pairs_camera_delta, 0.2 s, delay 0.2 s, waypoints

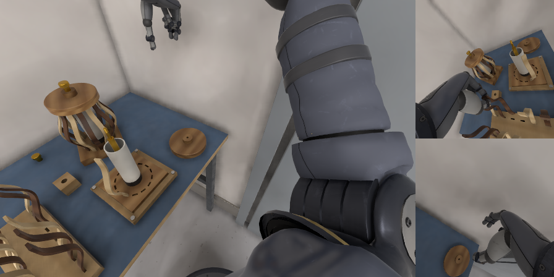R -124 -280 512, 0 68 74, 53 -62 57, 72, tips 15 3 125, 24 90 126, 7 90 125, -10 40 66, -21 39 59. L -418 75 332, 0 62 79, -4 79 -61, 0, tips 15 -38 124, 16 -52 126, 6 -45 63, -10 -43 56, -22 -42 51. Base. Camera 569, 0 -68 -73

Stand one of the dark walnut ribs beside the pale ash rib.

R: position x=+0 y=+0 z=+0 rotation rx=+0.0 ry=-0.3 rz=+0.0 thumb thumb_x=+0 thumb_y=+0 thumb_z=+0 index index_x=+0 index_y=+0 index_z=+0 middle middle_x=+0 middle_y=+0 middle_z=+0 ring ring_x=+0 ring_y=+0 ring_z=+0 little little_x=+0 little_y=+0 little_z=-1 | L: position x=+10 y=-3 z=+2 rotation rx=+0.0 ry=-9.5 rz=-10.3 thumb thumb_x=+4 thumb_y=-19 thumb_z=-7 index index_x=+4 index_y=+20 index_z=-9 middle middle_x=+0 middle_y=+0 middle_z=+0 ring ring_x=+0 ring_y=+0 ring_z=+0 little little_x=+0 little_y=+0 little_z=+0 | base forward=+0 left=+0 turn_left=+0.0
